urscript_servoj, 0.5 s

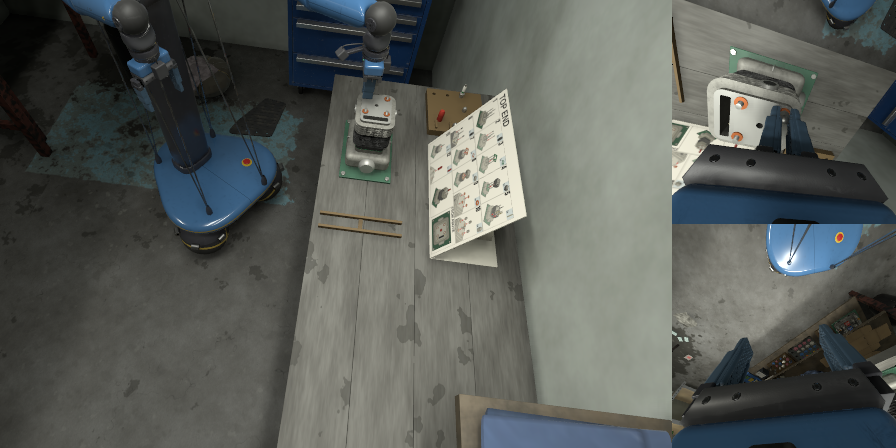R joints 3 -40 143 0 -98 -3, 218 -222 192, 10 0 -99, 0 100 0, 94. L joints -7 36 65 0 -101 43, 641 149 211, 0 0 -100, -59 81 0, 13. Torso joints 835. Base. Camera 1076 -697 1046, -25 45 -86, 80 60 8
servoj([0.0550, -0.6917, 2.4988, 0.0060, -1.7043, -0.0530]) # right
rq_move(0) # right
servoj([-0.1183, 0.6353, 1.1329, -0.0016, -1.7631, 0.7468]) # left
rq_move(220) # left
set_torso([0.835])
set_base([0.000, 0.000, 0.0000])

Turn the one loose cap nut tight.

servoj([0.0539, -0.6927, 2.4996, 0.0061, -1.7039, -0.0519]) # right
servoj([-0.1168, 0.6332, 1.1348, 0.0016, -1.7637, -0.4058]) # left
rq_move(255) # left
set_base([0.000, 0.000, 0.0001])
